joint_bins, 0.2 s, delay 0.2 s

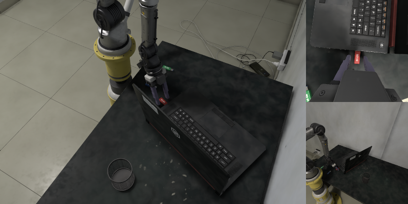R joints 8 -7 77 112 11 -23 2, 256 -56 25, 33 -12 -94, -36 -93 0, 40. Camera 532 -625 886, -29 51 -81, 88 48 -1

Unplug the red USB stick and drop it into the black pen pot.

128 128 128 128 128 128 128 8
